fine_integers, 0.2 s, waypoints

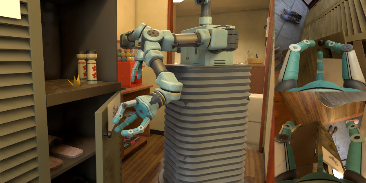R 391 9 891, 0 0 -100, 0 100 0, 142, tips 0 -82 147, 71 41 147, -71 41 147. L 615 461 779, 85 28 -44, 43 11 90, 33, tips 0 25 147, 21 -12 147, -21 -12 146. Camera 757 1133 993, -28 -95 -14, -96 28 0
39092,936,89127,-1,-31393,5,14210,0,-8181,14669,7068,4079,14675,-7069,4079,14675,61462,46124,77916,13442,18033,11486,3282,0,2460,14668,2120,-1191,14658,-2086,-1247,14617

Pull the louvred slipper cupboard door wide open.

38766,697,89211,1,-31396,4,14210,0,-8180,14669,7068,4079,14675,-7068,4079,14675,61690,45932,77665,13366,18032,11485,3330,0,2476,14672,2132,-1238,14650,-2110,-1272,14628
